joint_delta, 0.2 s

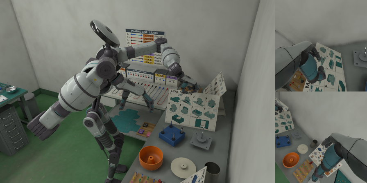R joints 123 111 -63 123 100 -92 14, 348 -579 574, 1 0 -100, 100 0 1, 119, tips 21 -14 152, 30 130 154, 6 130 155. L joints 113 30 -98 112 53 -88 96, 701 4 318, 5 4 -100, -98 -21 -6, 13, tips 24 -34 133, 26 -82 135, 9 -54 93. Torso joints 524. Base. Camera 460 -1360 1127, -11 86 -51, 99 11 -3

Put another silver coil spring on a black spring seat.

R500499501500500499500500t500500500i500500500m500500500 L498568488503491562436501t500501500i500500500m500500500
